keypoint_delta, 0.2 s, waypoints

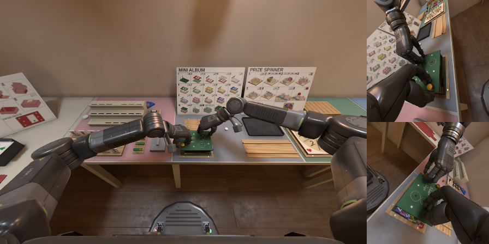R 118 528 371, 0 100 1, -100 0 0, 7, tips 15 36 124, 23 58 125, 6 58 125, -10 40 66, -22 39 59. L -6 526 317, 0 100 0, -87 0 -50, 26, tips 15 -27 124, 24 -67 125, 6 -68 125, -10 -41 66, -21 -39 60. Base. Head 0 47. Camera 603, 0 75 66, 100 0 0

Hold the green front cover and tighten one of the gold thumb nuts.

R502505499503500499494500499t501497500i501501501m499501500l500500500 L500500500508500504492500495t500493501i500505500m500505500r500500500l500500500 B500501500 E498498
